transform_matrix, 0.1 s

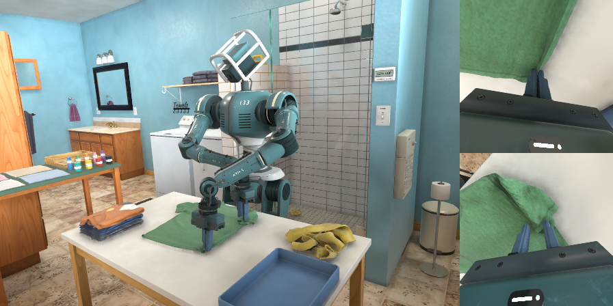R 308 165 873, -2 -5 -100, 32 95 -5, 27. L 559 197 856, 14 0 -99, -10 100 -1, 2. Base. Camera 1258 898 1382, -76 -62 -20, -63 78 -5
right matrix: -0.948 0.318 -0.023 0.308 0.319 0.947 -0.045 0.165 0.008 -0.050 -0.999 0.873; gripper: 0.027
left matrix: -0.985 -0.099 0.141 0.559 -0.100 0.995 0.003 0.197 -0.140 -0.011 -0.990 0.856; gripper: 0.002
base: 0.000 0.000 0.000

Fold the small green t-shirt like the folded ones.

right matrix: -0.952 0.304 -0.032 0.308 0.305 0.948 -0.085 0.166 0.004 -0.090 -0.996 0.864
left matrix: -0.985 -0.097 0.141 0.559 -0.098 0.995 0.003 0.197 -0.140 -0.011 -0.990 0.855; gripper: 0.000
